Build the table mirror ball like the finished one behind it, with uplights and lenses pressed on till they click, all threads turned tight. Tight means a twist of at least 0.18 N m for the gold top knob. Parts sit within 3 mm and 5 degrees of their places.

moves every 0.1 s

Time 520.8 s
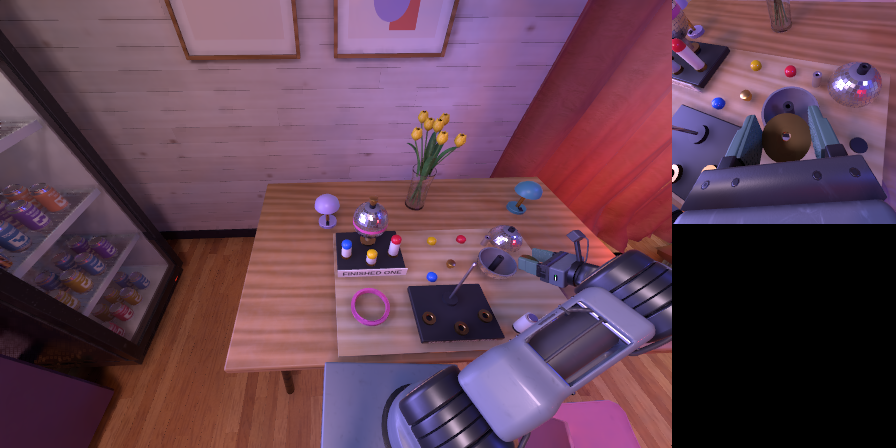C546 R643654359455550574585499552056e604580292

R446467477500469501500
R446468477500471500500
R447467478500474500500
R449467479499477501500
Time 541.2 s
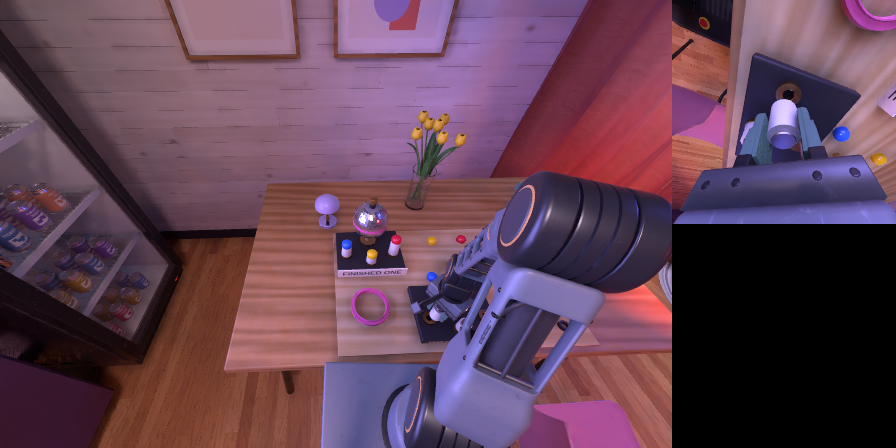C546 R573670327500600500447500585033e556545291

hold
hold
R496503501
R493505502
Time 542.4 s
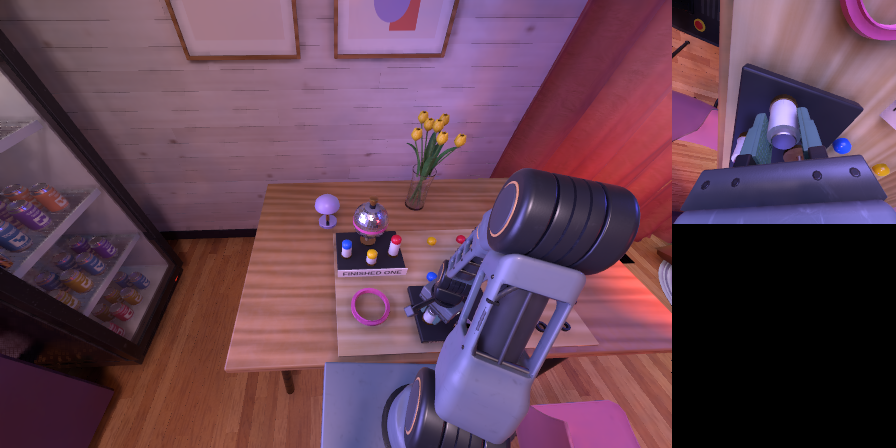C546 R571677328500600500447500585033e558548298

hold
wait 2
R500509500
R500506500
R500502500
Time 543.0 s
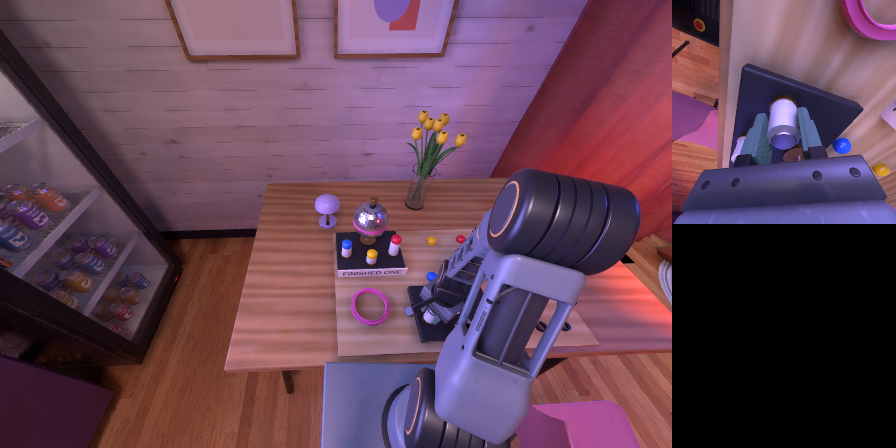C546 R570677328500600500447500585033e557548298

R500499500
hold
hold
R500499500500500500514
hold
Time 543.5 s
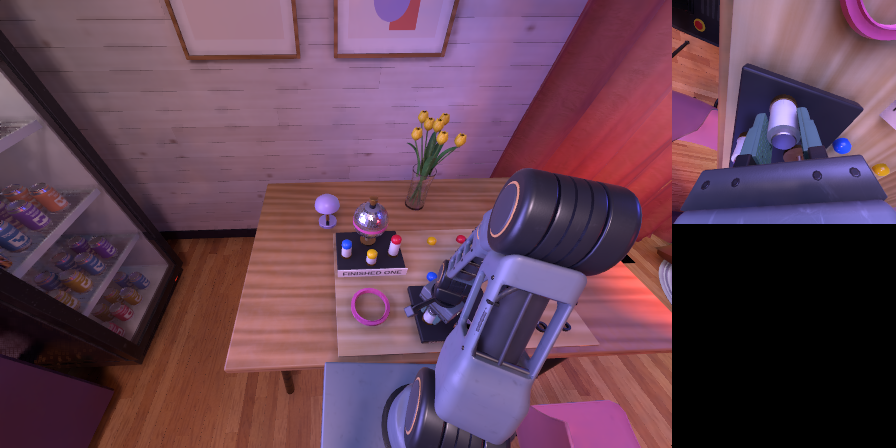C546 R570677327500600500447500585033e557548297

hold
hold
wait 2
R500499500
R500493500
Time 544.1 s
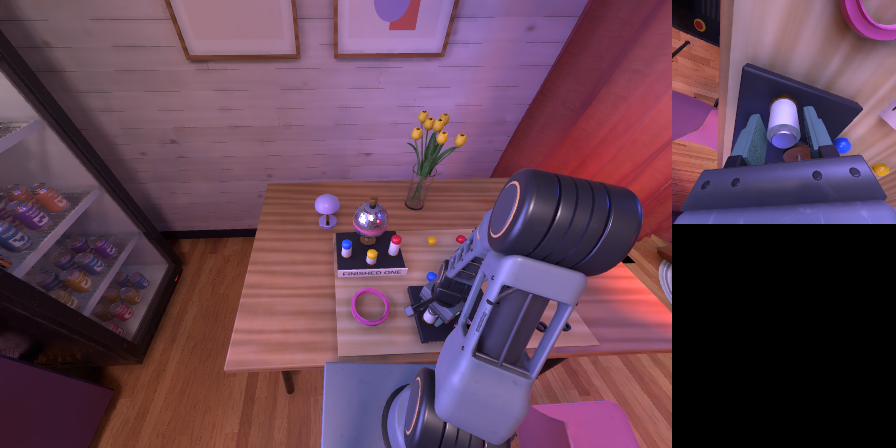C546 R570677327500600500447500585047e557548297

R501486499
R506481497500498500500
R515479495500496500507
R530480493500492500500
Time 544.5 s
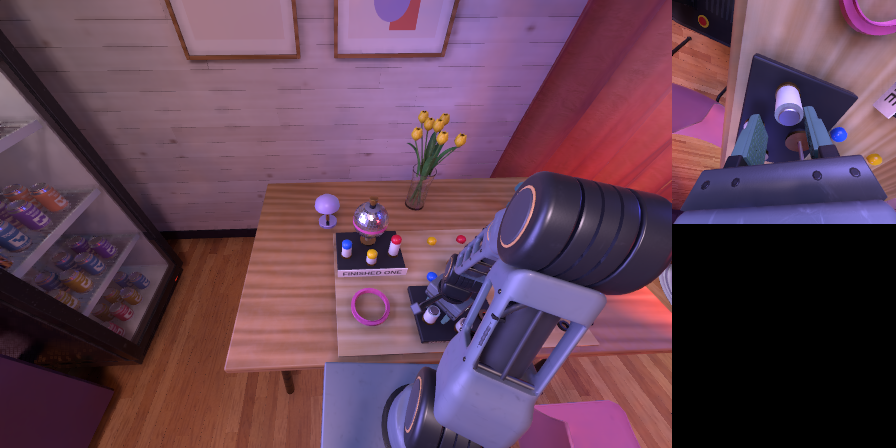C546 R574669326500600500445500583047e556544289

R545484491500487500500
R555489493500483500500
R558492495499481500500
R559495498499480500500
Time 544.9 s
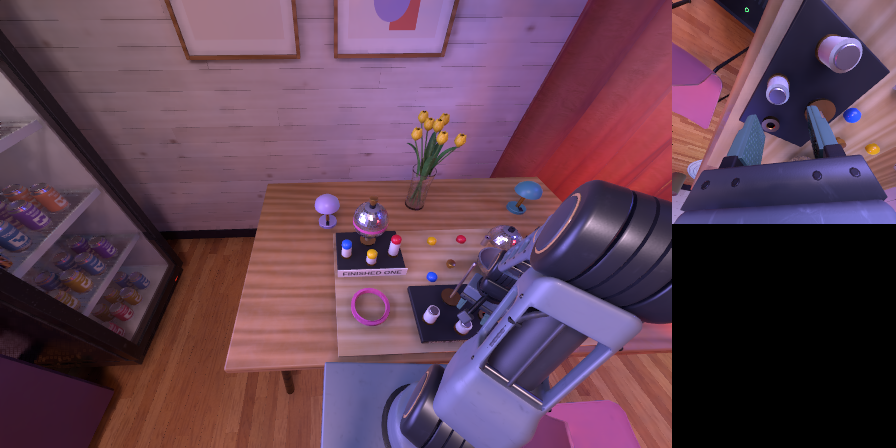C546 R596663323499600500426499568054e563544285

R560498500500479500500
R561500502500480499500
R560503503500482499500
R555508502500485499500
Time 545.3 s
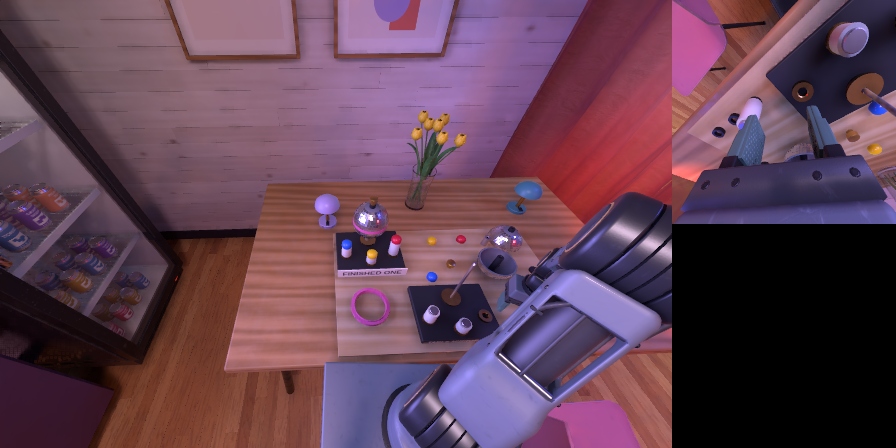C546 R623663323499600500410499543054e576550287

R547512500499488499500
R533512499499493499500
R519510499500497500500
R508506499
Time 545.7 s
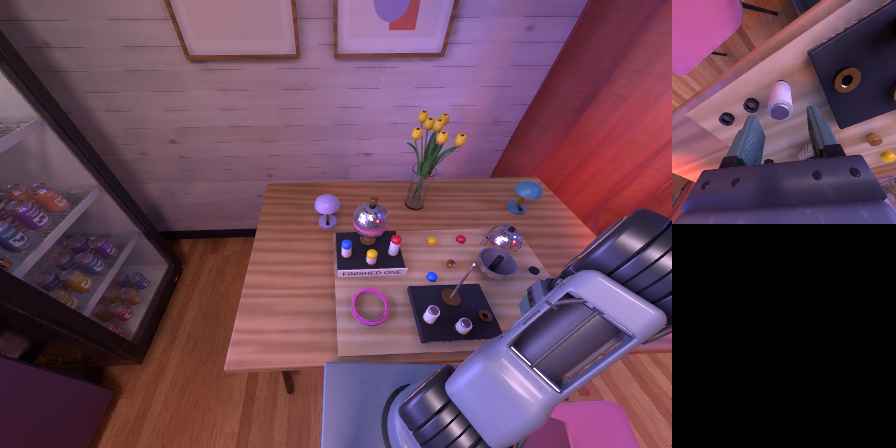C546 R638667322499600500405499532054e586558289

hold
hold
hold
R500505500
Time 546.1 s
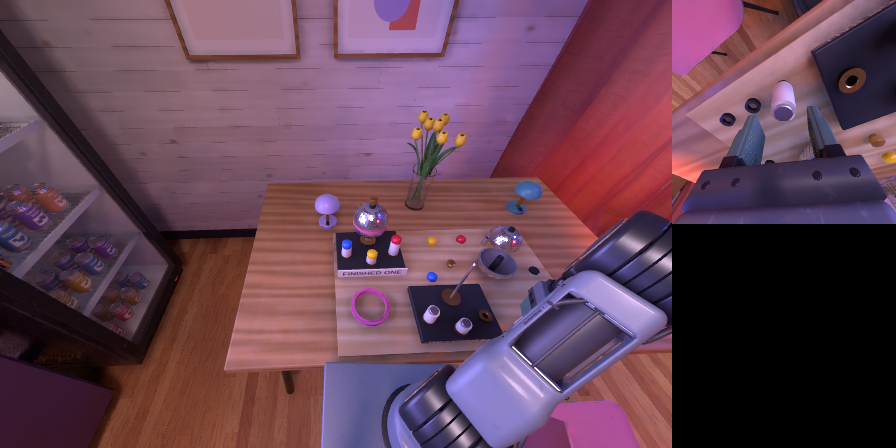C546 R638668322499600500405499532054e587558289

R500511499500499499500
R500517499
R499521500
R500519500
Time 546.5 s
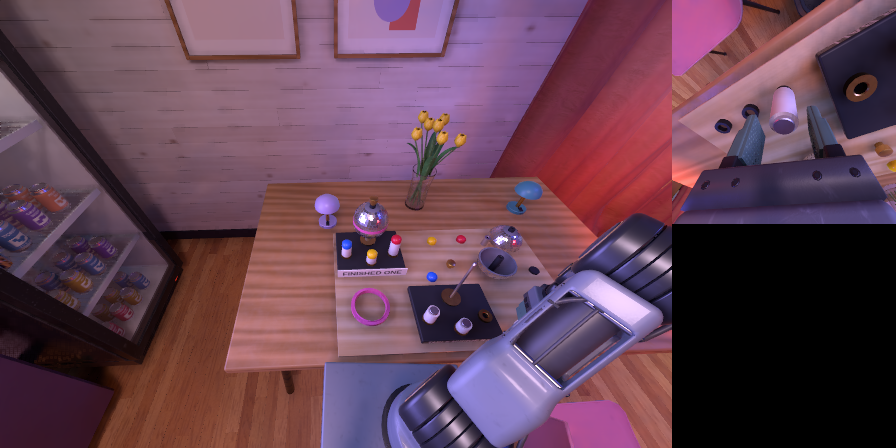C546 R638675322500600500405500531054e589561291

R500513500
R500506500
hold
hold
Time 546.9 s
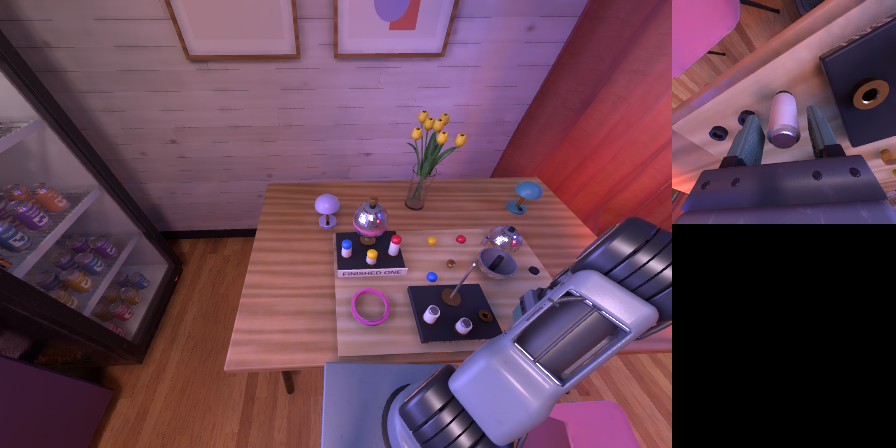C546 R638678322500600500405500531054e591563292

R500500500501500500460
R500500500501500500460
R500500499500500500460
hold
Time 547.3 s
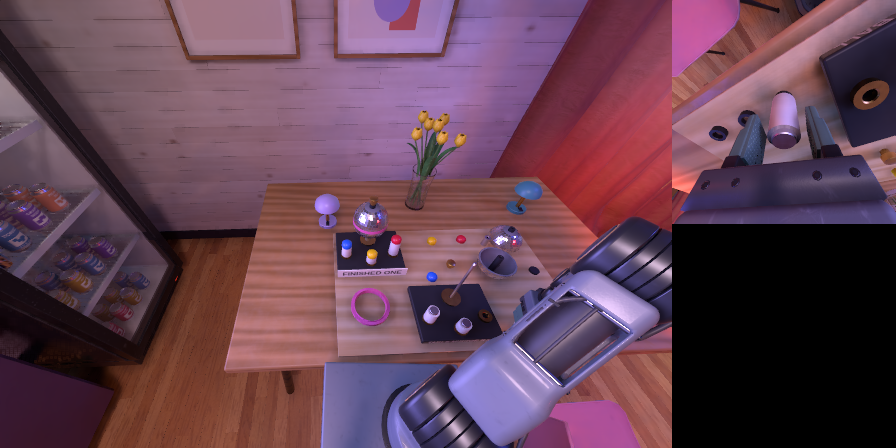C546 R638678321500600500405500531046e591563292

R500500500500500500460
R500499500500500500460
hold
hold
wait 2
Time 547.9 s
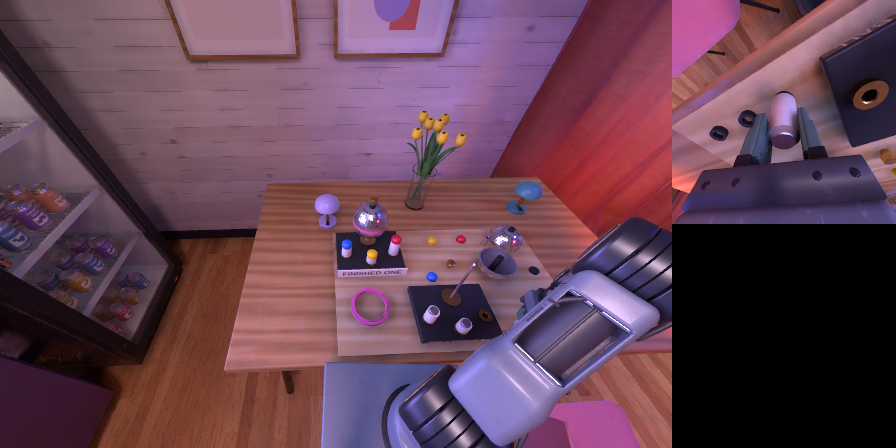C546 R638678321500600500405500531033e591563292

R500495501
R499488501
R492482502
R483479504
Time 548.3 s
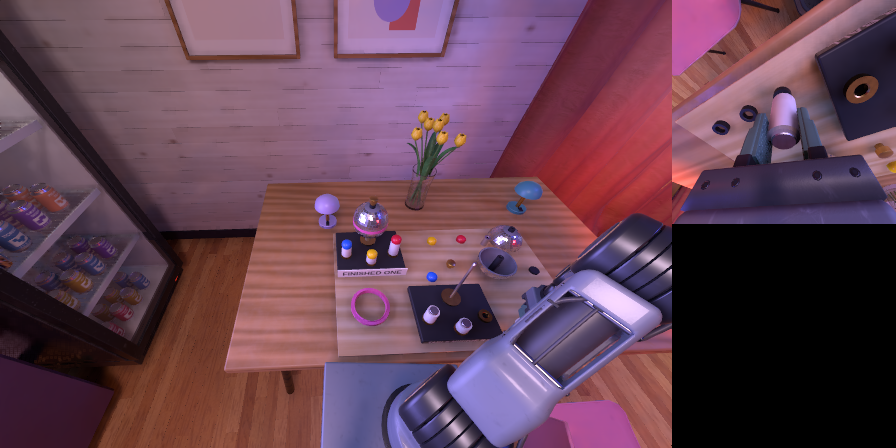C546 R637674322500600500405500531033e588560291

R470479507
R459482509
R458488510
R463495509
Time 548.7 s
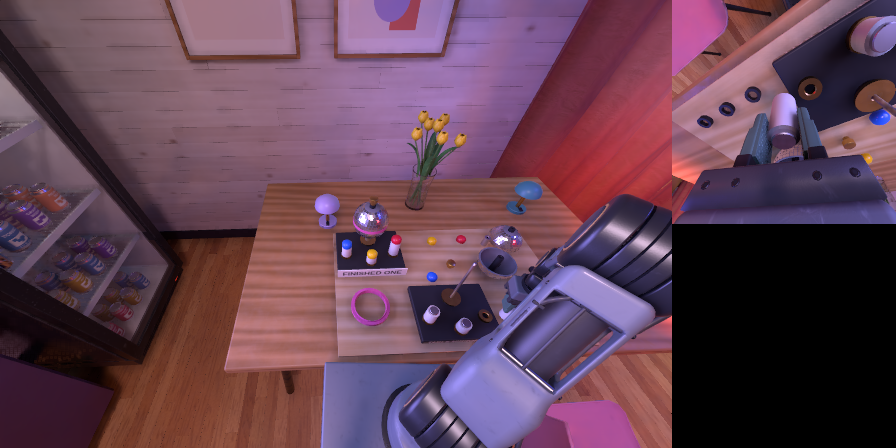C546 R621666326501600500405500531033e577552290

R473500507
R484501504
R493501502
hold
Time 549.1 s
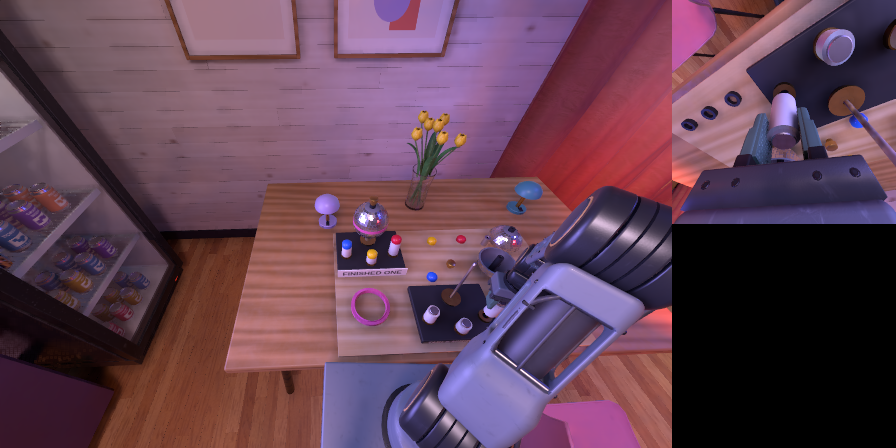C546 R613666328500600500405500531033e573550290

hold
hold
R500503500
R500506500
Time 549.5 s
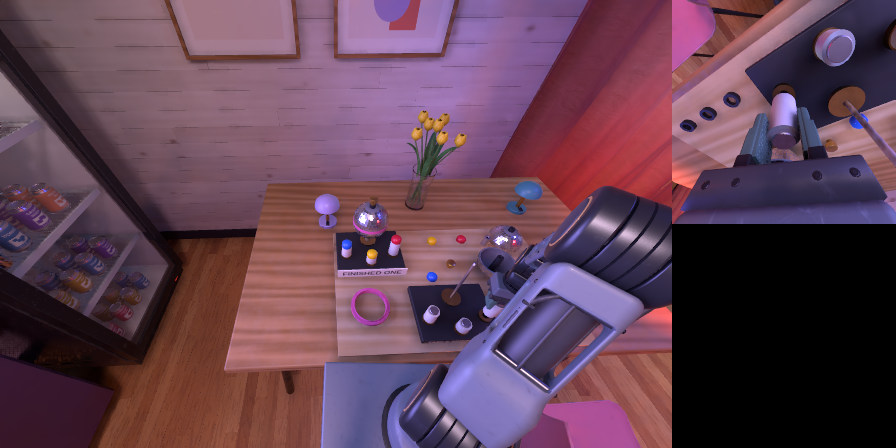C546 R613667328500600500405500531033e573550291

R500507501
R500507501
R500508500
R500508500
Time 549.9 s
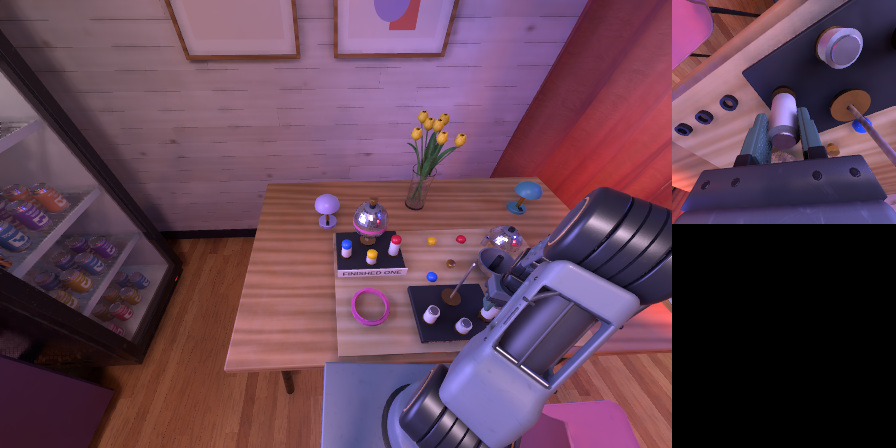C546 R613670328500600500405500531033e575552292

R500509500
R500511500
R500514500
R500514500
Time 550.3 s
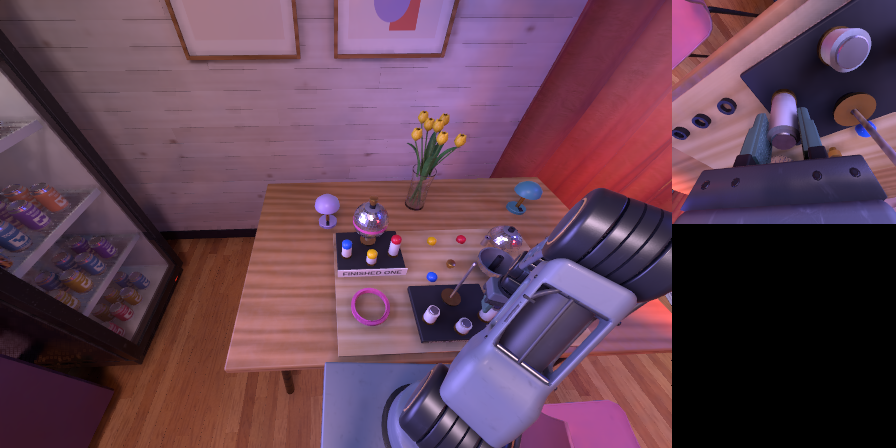C546 R613673329500600500405500531033e577554294

R500511500
hold
hold
R500508500
R500505500
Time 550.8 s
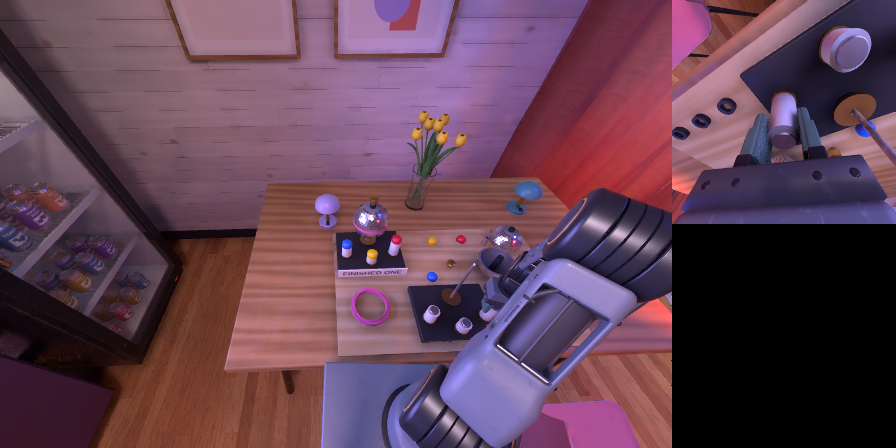C546 R613673329500600500405500531033e577553294

R500502500
R500499500
R500498500
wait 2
R500500500
hold
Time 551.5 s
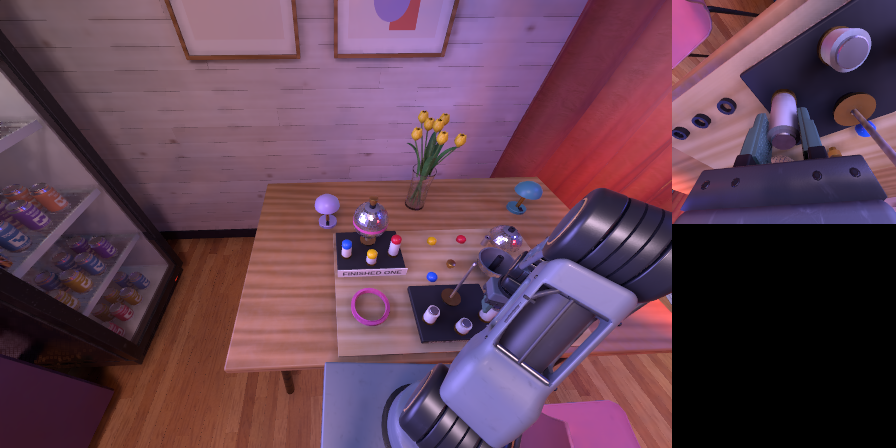C546 R613673328500600500405500531033e576553294

hold
hold
R500500500500500500514
hold
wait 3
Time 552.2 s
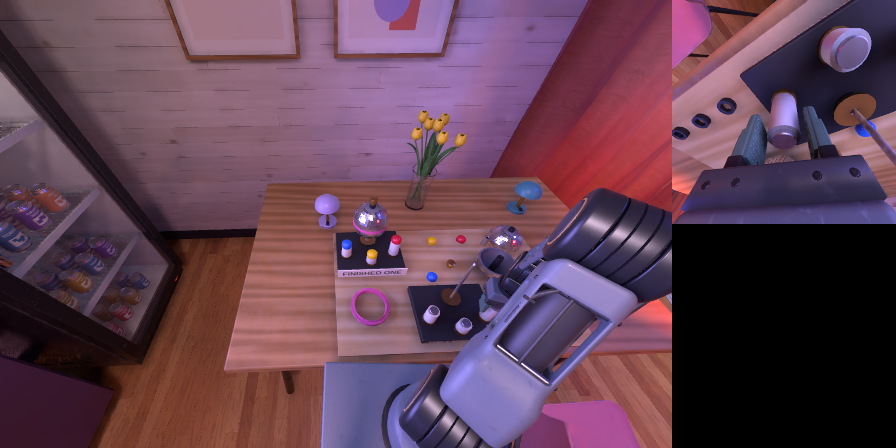C546 R613673328500600500405500531047e576553294

hold
R500497500
R500490500
R500484502
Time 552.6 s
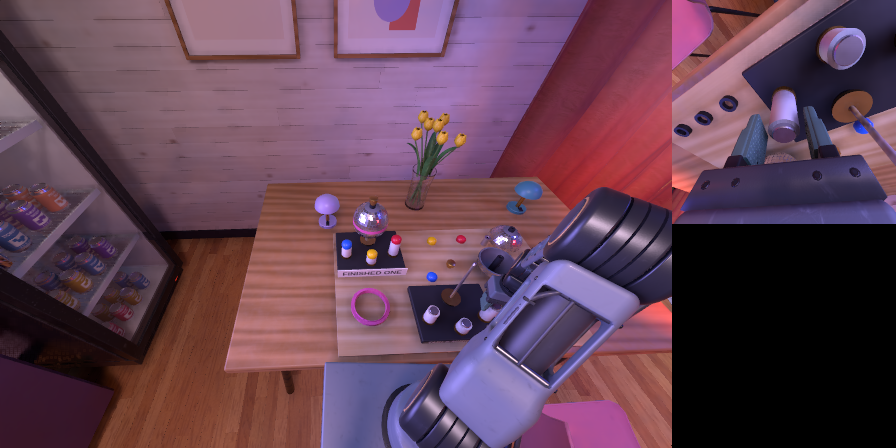C546 R613670329500600500405500531047e575552293

R502483508
R504488519
R507496535
R507503549500500500509
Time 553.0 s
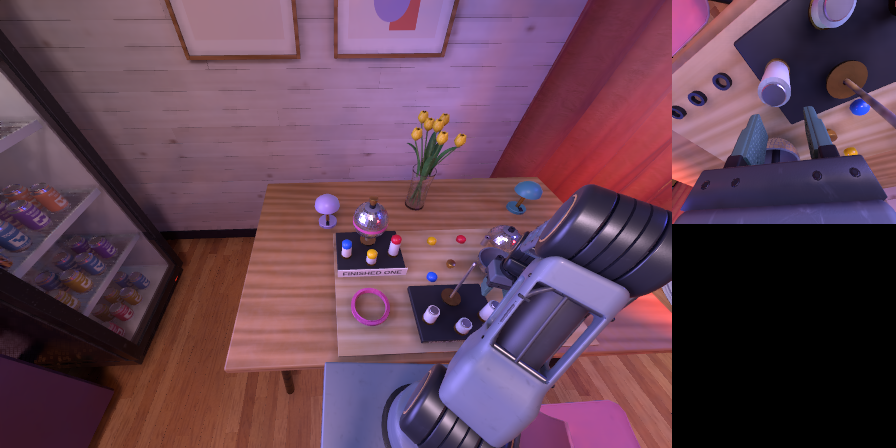C546 R615666340500600500405500531047e574553295

R505508557
R500510560
R494512560
R489513558500501500500
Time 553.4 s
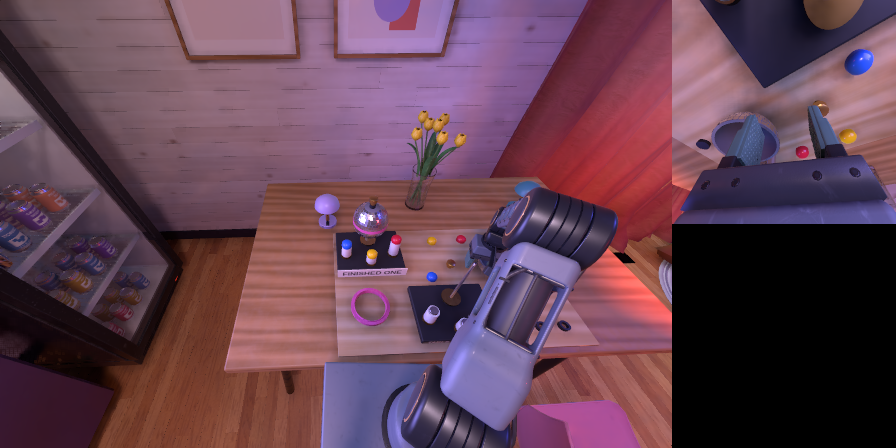C546 R614670366500600500405500531056e576565310

R483513557
R477514555
R473516554
R472516551
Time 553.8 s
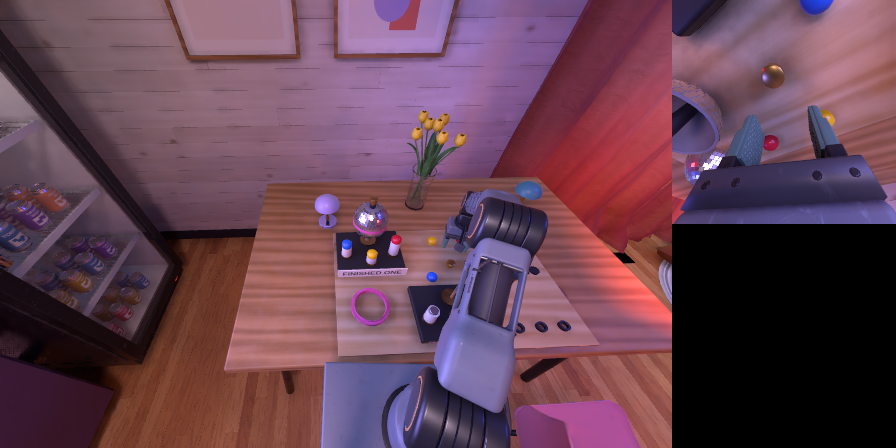C546 R604677390500600499405500532056e573581323

R473516546
R477515538
R484511526
R491506515
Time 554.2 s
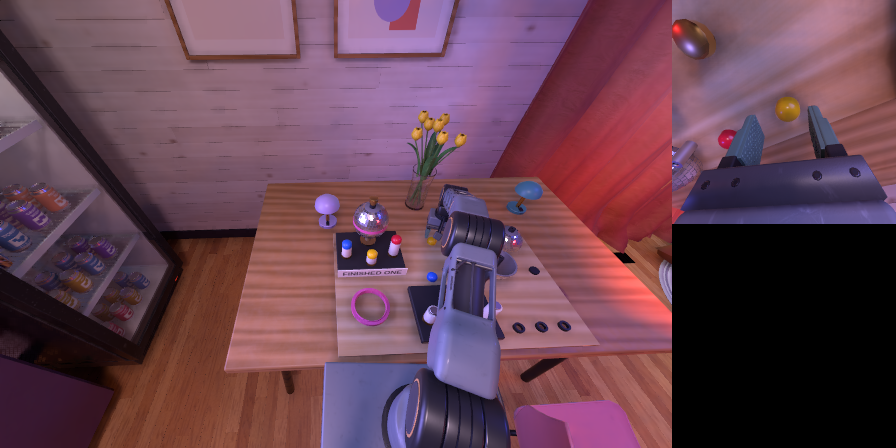C546 R596682405500600499405500532056e568597332

R497502506
hold
R500500500
hold
R500503500
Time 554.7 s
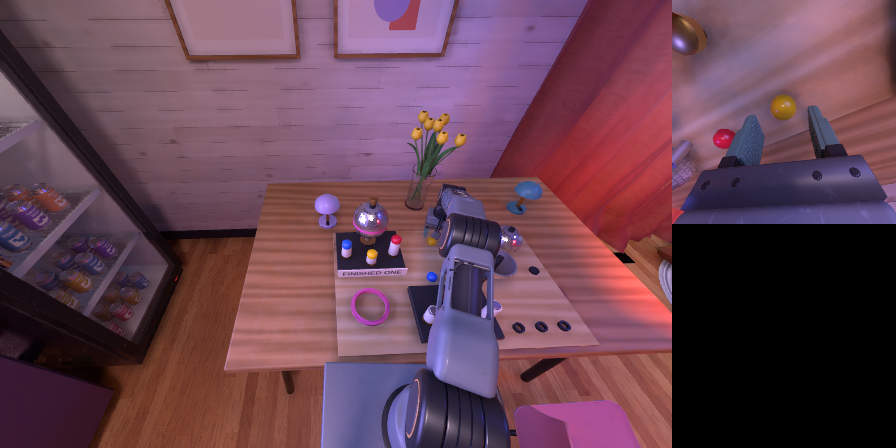C546 R595683406500600500405500532056e568599333

R500511500
R501518500
R501519500
R500516500
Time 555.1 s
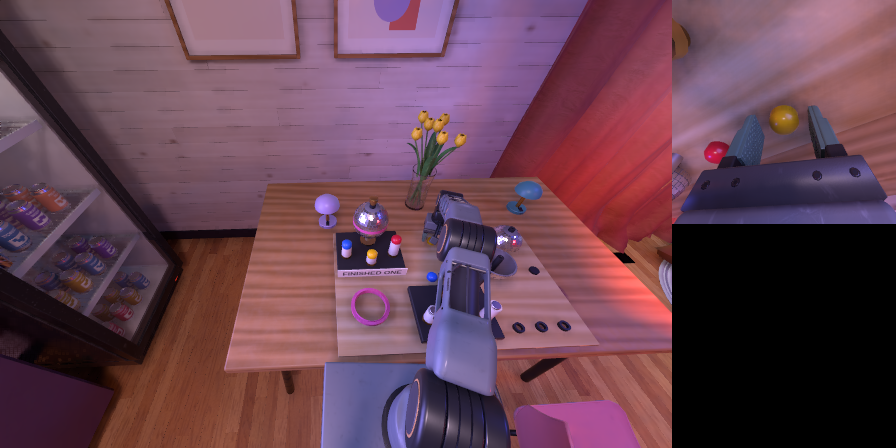C546 R595690406500600500405500532056e568603333

R500508500
hold
hold
R500500500500500500460
R500500500500500500460
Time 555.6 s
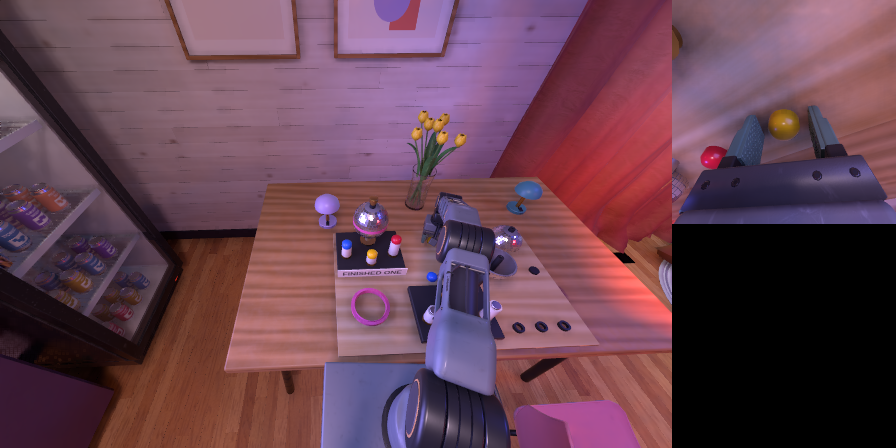C546 R595691406500600500405500532056e568605333

R500500500500500500460
hold
R500500500500500500460
R500500500500500500460
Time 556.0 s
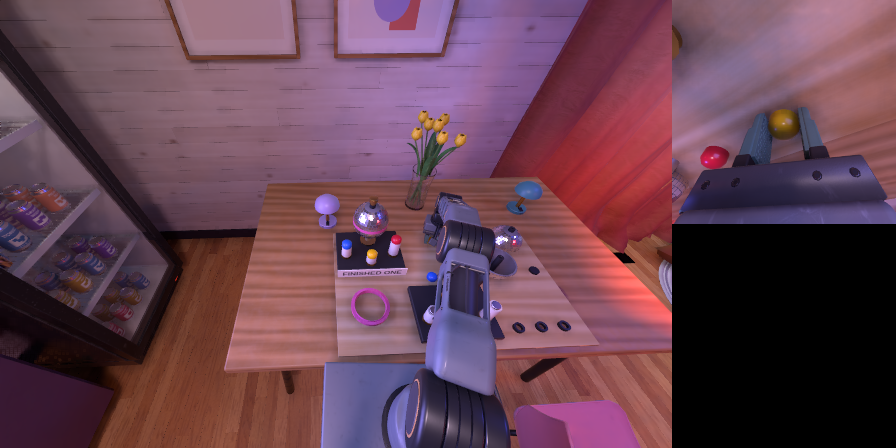C546 R595691406500600500405500532034e568605334

hold
hold
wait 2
R500493499
R498486495
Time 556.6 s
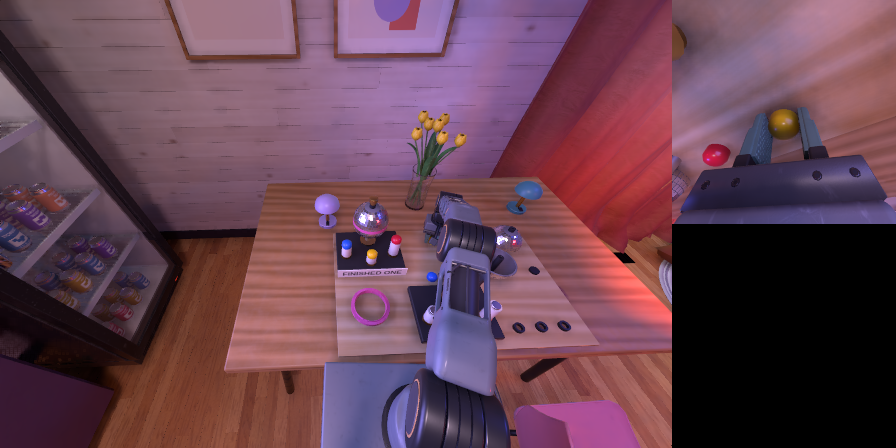C546 R595689405500600500405500532034e568604333

R493481482
R486478468
R479476457
R475476450
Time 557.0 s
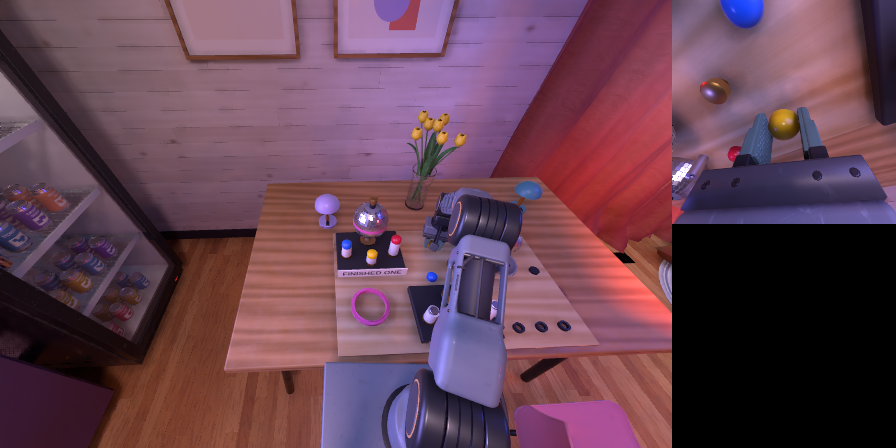C546 R588680390500600501405500532034e565582327

R473477447
R474477446
R475478446
R476479445
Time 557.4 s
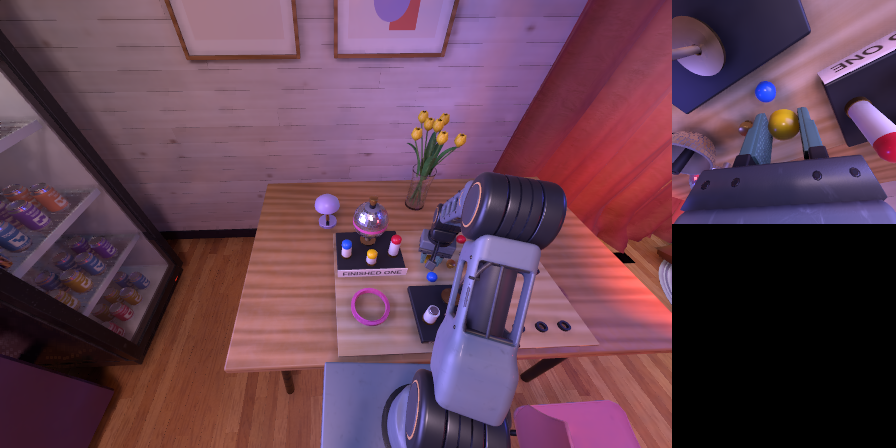C546 R577670367500600501405500532034e559559313

R479481444
R483482442
R491485441
R500490442
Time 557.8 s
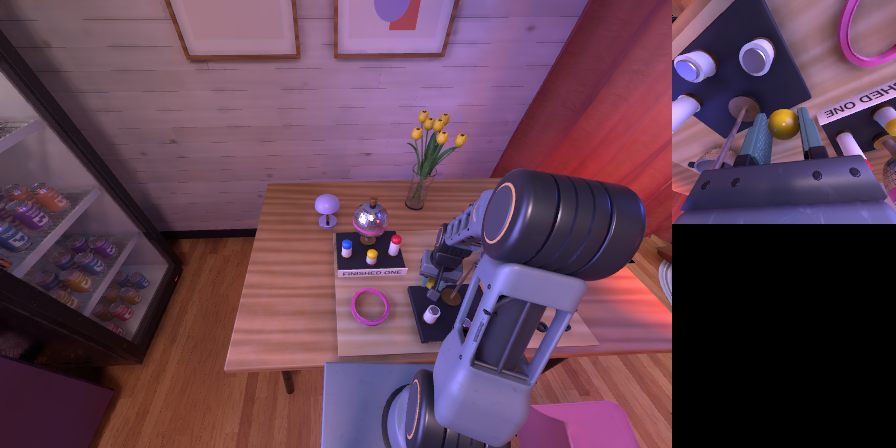C546 R571662341500600501405500532034e553545294

R514499451
R528507462
R539514475
R543517485
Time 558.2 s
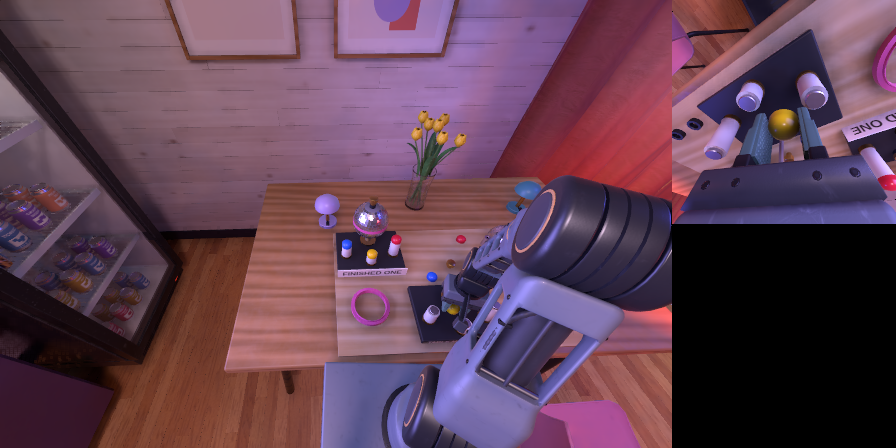C546 R583666326499600500405499532034e557543287

R535515493
R523510497
R511504500
R504501501
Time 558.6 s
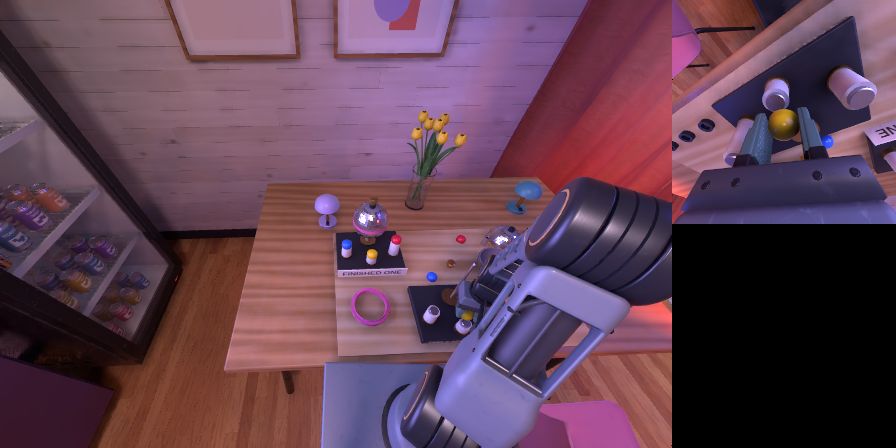C546 R592669324500600500405500532034e564546290

hold
hold
R501501493
R501503487
R501505489
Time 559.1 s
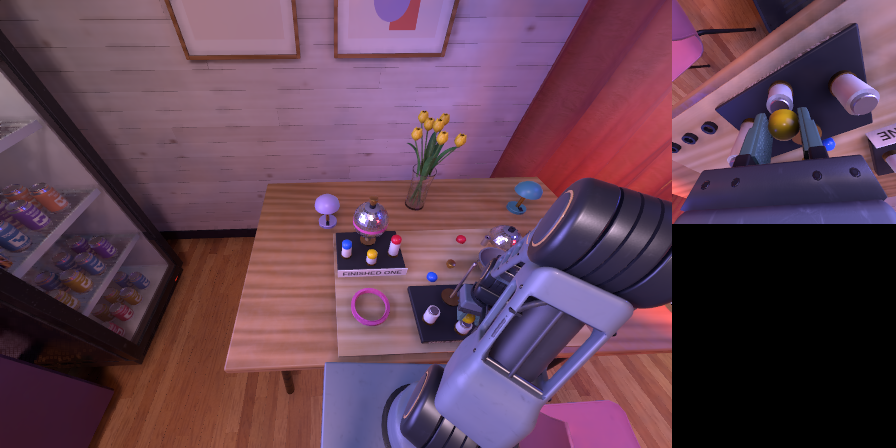C546 R592670321500600500405500532034e565546289

R500509494
R500511497
R500512499
R500512500
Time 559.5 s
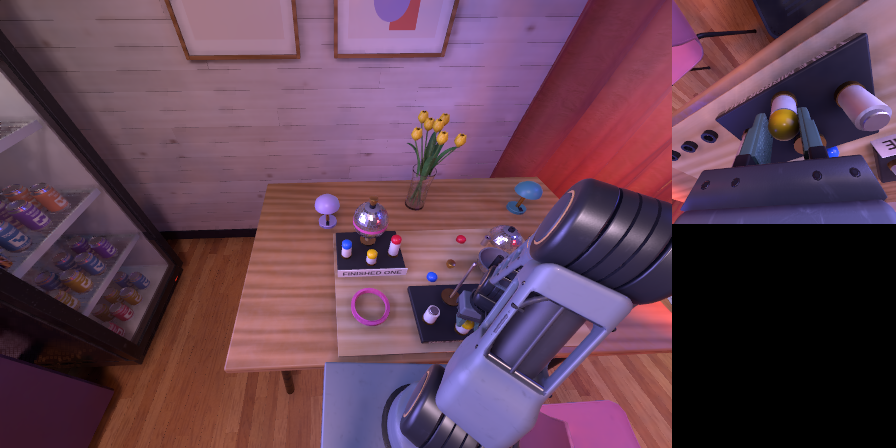C546 R592675320500600500405500532034e567548291

R500511500
R500512500
R500512500
hold
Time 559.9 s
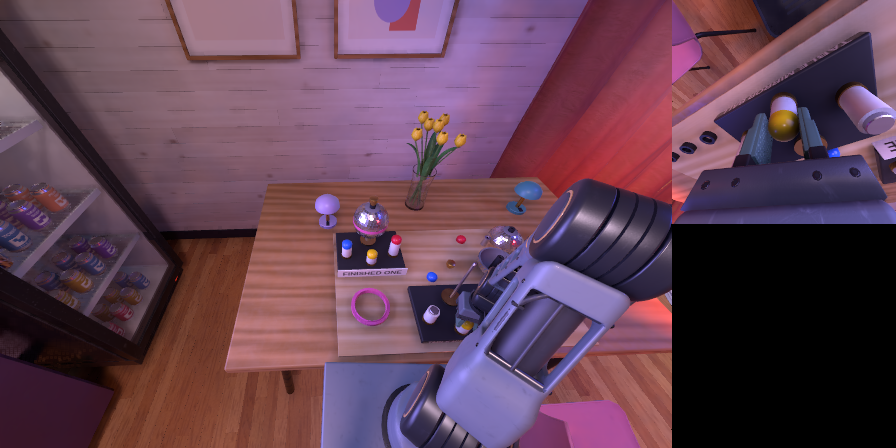C546 R592675320500600500405500532034e568548292

hold
R500507500
R500504500
R500501500
R500499500
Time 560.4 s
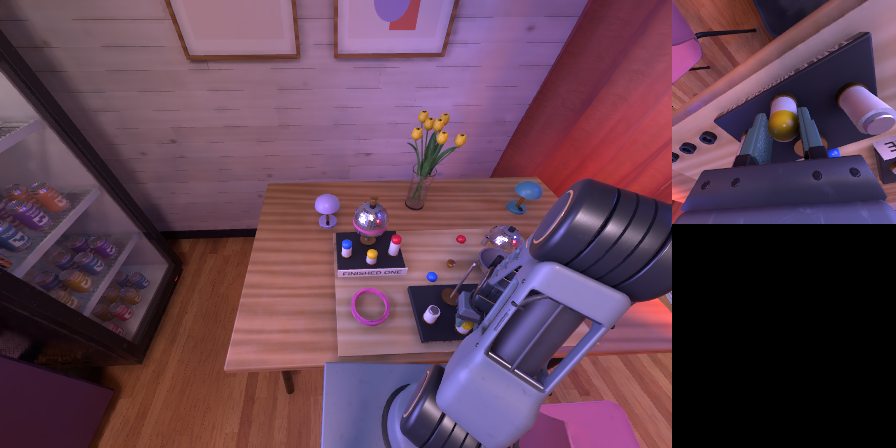C546 R592675320500600500405500532034e568548291

R500498500
hold
hold
R500500500
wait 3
R500500500500500500515
hold
hold
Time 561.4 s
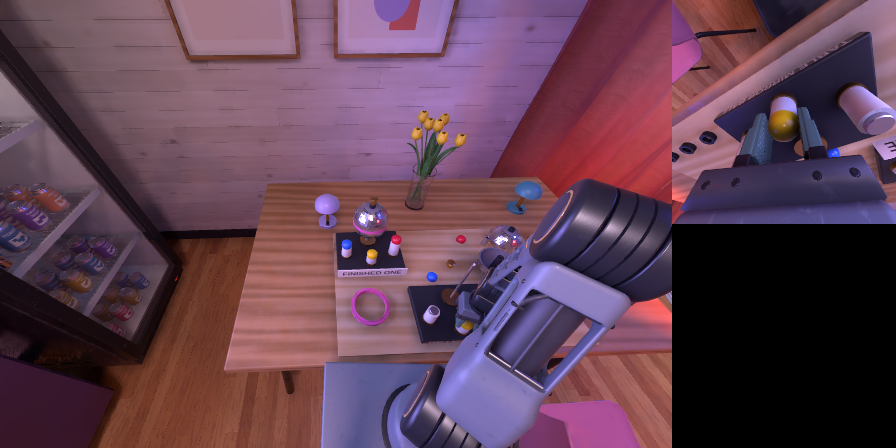C546 R592675320500600500405500532038e568548291

hold
hold
hold
R500497500
R500491500
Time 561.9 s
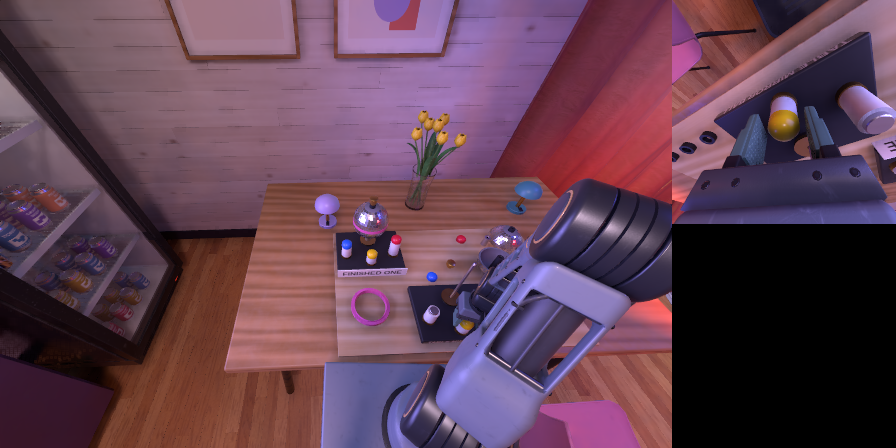C546 R592675320500600500405500532049e567548291

R497485501500499500500
R489481504
R478480510500498501508
R466483520500496501500
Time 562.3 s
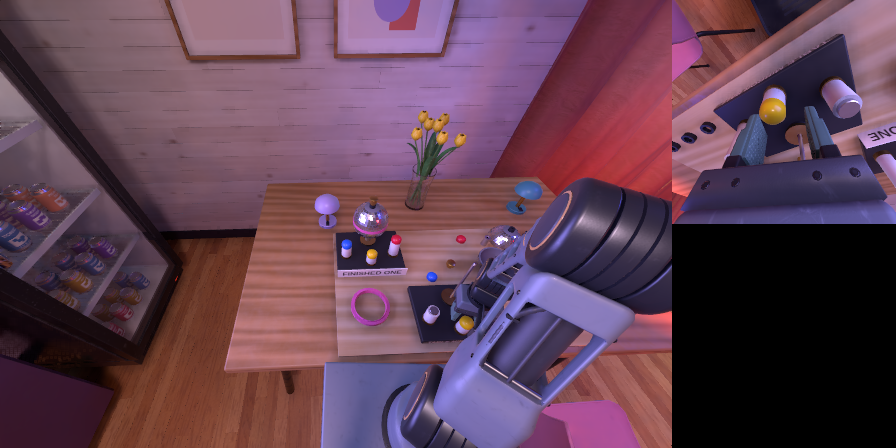C546 R587667322500600500405500530049e560544286

R461489529500496500500
R463497537500495500500
R471507543500494501500
R485516548500495501500
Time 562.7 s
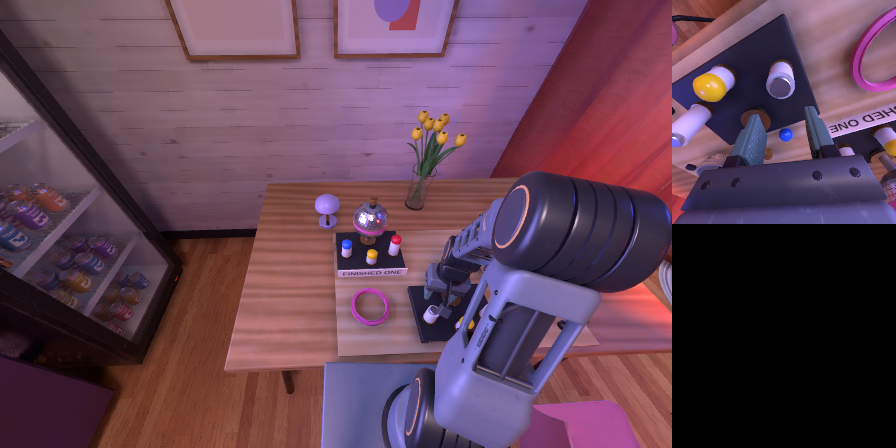C546 R571665338500600500403500522049e554545293

R499523549500495500500
R513527547501495500500
R523528541501496501500
R529526533500497501500
